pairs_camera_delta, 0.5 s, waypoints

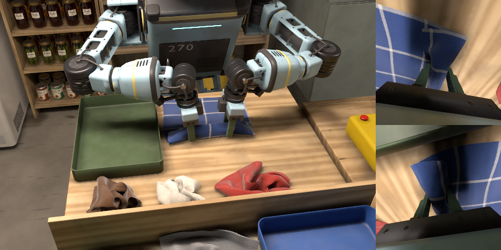R 10 26 1280, 10 78 62, -14 -61 78, 37. L 131 12 1292, -9 79 61, 14 62 -77, 39. Base. Camera 832, -1 -78 -62

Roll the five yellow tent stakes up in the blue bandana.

R: position x=+0 y=-4 z=-6 rotation rx=-8.1 ry=+0.9 rz=-0.7 grip=-10 | L: position x=+0 y=-4 z=-5 rotation rx=-7.8 ry=+0.7 rz=-0.9 grip=-9 | base forward=+0 left=+0 turn_left=+0.0
